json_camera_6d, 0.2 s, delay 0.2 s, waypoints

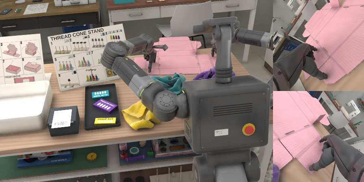R 477 -189 1749, 10 81 57, -31 -52 80, 69, tips 16 -11 123, 15 103 124, 6 43 74, -10 40 66, -21 39 60. L 89 -147 1724, 0 82 57, -27 55 -79, 69, tips 16 10 123, 15 -106 124, 6 -44 74, -10 -40 66, -21 -39 59. Base. Camera 856, -5 -83 -56
{"right": {"position": [0.477, -0.189, 1.749], "rotation": [-0.944, 0.261, -0.202, -0.314, -0.518, 0.796], "gripper": 0.069, "thumb": [0.016, -0.011, 0.123], "index": [0.015, 0.103, 0.124], "middle": [0.006, 0.043, 0.074], "ring": [-0.010, 0.040, 0.066], "little": [-0.021, 0.039, 0.060]}, "left": {"position": [0.089, -0.147, 1.724], "rotation": [0.962, 0.153, -0.225, -0.272, 0.549, -0.790], "gripper": 0.069, "thumb": [0.016, 0.010, 0.123], "index": [0.015, -0.106, 0.124], "middle": [0.006, -0.044, 0.074], "ring": [-0.010, -0.040, 0.066], "little": [-0.021, -0.039, 0.059]}, "base": [0.000, 0.000, 0.000]}

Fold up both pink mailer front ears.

{"right": {"position": [0.478, -0.190, 1.756], "rotation": [-0.932, 0.279, -0.230, -0.347, -0.510, 0.787], "gripper": 0.062, "thumb": [0.017, -0.008, 0.123], "index": [0.016, 0.094, 0.126], "middle": [0.006, 0.043, 0.074], "ring": [-0.010, 0.040, 0.066], "little": [-0.022, 0.039, 0.060]}, "left": {"position": [0.092, -0.143, 1.721], "rotation": [0.971, 0.134, -0.198, -0.239, 0.552, -0.799], "gripper": 0.067, "thumb": [0.016, 0.007, 0.124], "index": [0.016, -0.109, 0.122], "middle": [0.006, -0.044, 0.073], "ring": [-0.010, -0.040, 0.065], "little": [-0.021, -0.040, 0.059]}, "base": [0.000, 0.000, 0.000]}
